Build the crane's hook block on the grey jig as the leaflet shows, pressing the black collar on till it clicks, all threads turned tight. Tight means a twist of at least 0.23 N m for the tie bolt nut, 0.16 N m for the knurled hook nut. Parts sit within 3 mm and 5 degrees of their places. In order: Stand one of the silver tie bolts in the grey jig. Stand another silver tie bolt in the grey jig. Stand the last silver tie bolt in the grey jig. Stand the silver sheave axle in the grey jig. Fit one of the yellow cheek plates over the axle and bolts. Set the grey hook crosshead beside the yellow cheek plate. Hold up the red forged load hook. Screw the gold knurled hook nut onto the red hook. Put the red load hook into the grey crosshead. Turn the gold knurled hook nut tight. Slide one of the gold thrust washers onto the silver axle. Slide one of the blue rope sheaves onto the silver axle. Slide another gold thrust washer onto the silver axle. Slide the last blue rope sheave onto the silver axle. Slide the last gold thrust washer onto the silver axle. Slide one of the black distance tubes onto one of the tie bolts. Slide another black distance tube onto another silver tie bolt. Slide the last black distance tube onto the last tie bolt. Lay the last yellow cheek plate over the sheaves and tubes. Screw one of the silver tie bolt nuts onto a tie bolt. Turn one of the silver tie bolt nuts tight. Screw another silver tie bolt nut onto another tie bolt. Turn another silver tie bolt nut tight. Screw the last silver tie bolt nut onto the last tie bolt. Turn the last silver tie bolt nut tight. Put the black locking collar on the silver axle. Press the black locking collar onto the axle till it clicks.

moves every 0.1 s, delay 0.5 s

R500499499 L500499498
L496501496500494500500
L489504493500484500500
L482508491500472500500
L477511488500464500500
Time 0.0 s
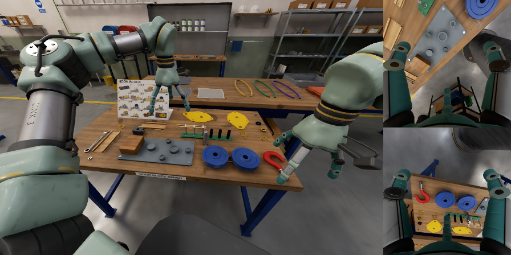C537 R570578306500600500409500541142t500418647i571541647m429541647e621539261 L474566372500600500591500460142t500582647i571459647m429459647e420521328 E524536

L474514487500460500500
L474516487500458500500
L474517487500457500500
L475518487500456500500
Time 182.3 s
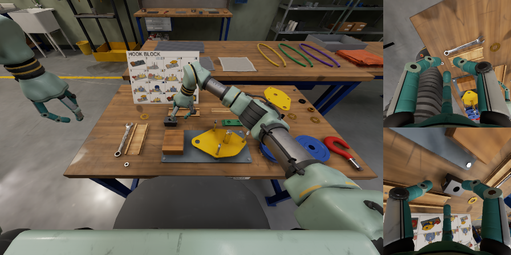C550 R480623368467595501405467502065t500459647i535520646m465520647e552578321 L396582325500600500483500598028t500522646i519489647m481489646e362535265 E500550

R499505499500500501500t500512500i490494500
R500501498500500502500t500512500i490494500m511494500
Rt500512500i500501500m500500499
R502500498500500503500t500504499i494498498m506497498
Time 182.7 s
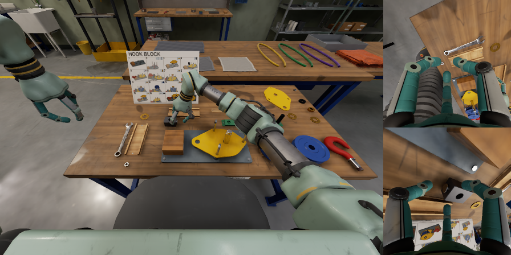C550 R478631368467595501405467502065t500459647i535520646m465520647e549582320 L396582325500600500483500598028t500522646i519489647m481489646e362535265 E500550

R502500499500500503500t500510495i480489491m521489491
R502500499501500504500t500520488i465481480m536480480
R502500499501500505500t500527482i457476468m544476467
R504501499500500505500t500519487i457480469
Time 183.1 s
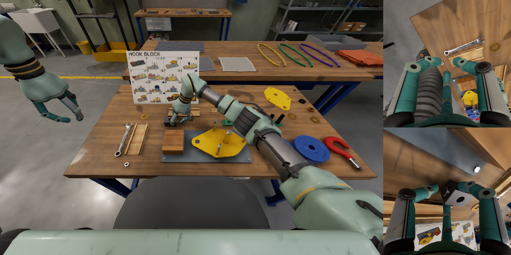C550 R477633368466594501406466502044t500474647i528515647m472515648e548584319 L396582325500600500483500598028t500522646i519489647m481489646e362535265 E500550

R503500499500500506500i457482469m543481468
R503500499500500506500t500517489m543482469
R502500499500500506500
R502501499500500506500
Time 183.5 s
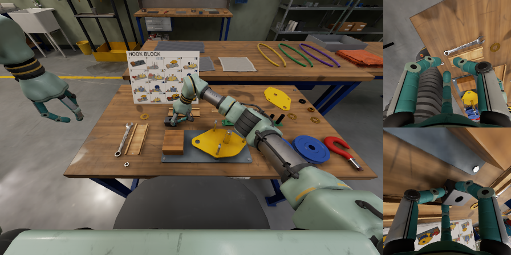C550 R477634368463593501407463502031t500487641i527510646m473510646e549586319 L396583325500600500483500598028t500522646i519489647m481489646e362535265 E500550

R502501499500500507500
R502501499501500507500
R502501499501500507500t500515491m544482468
R502501499501500508500
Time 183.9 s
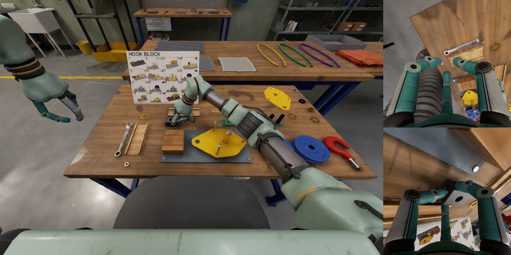C550 R477634368457590501410457502030t500488640i527510645m474509646e552588318 L396582325500600500483500598028t500522646i519489647m481489646e362535265 E500550

R502502499500500508500
hold
R503501499t500513492i456482468m544483467
hold
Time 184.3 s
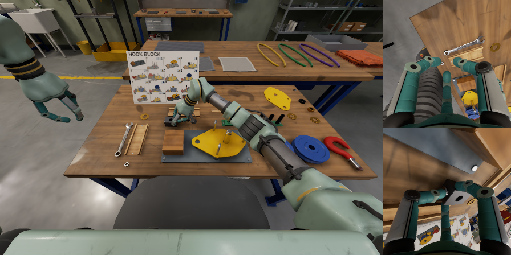C550 R477634368451587501413451501029t500489639i527510645m474509646e554591317 L396582325500600500483500598028t500522646i519489647m481489646e362535265 E500550

Rt500512494i456483468
hold
hold
R502495499i455483468m545483467
